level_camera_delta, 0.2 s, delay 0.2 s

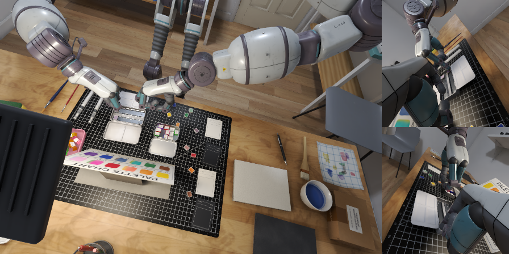R -183 623 398, 18 98 -9, 87 -21 -44, 0, tips 29 54 100, 26 60 154, 8 54 93. L -42 599 379, -13 96 -24, 99 14 -1, 6, tips 24 -39 133, 27 -77 135, 9 -54 93. Base. Camera 654, 15 87 47, 99 -17 0

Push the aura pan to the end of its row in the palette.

R499504500500500500500t500501500i500499500m500500501 L496501500497502501499t500500500i500500500m500500500 B500500500
